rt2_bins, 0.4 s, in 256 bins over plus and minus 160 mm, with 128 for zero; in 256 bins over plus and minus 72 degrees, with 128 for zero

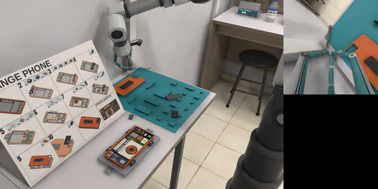R 691 -223 32, 14 -49 -86, -16 85 -51, 7, tips 0 -14 200, 6 4 199, -5 5 199. Base. Camera 50 680 626, 43 -70 -56, -84 -54 3

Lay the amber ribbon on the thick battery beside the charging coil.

0 105 117 154 128 128 170 246 128 128 128 128 128 128 128 128 128 128 128 128
